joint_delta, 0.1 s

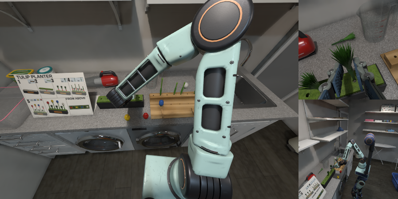R joints 2 35 64 129 72 -64 129, 471 304 175, 78 6 -62, 7 -100 0, 24. Torso joints 430. Base. Camera -3 142 652, 64 6 -77, 9 -100 0

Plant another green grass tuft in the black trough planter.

R490513488503484494514486
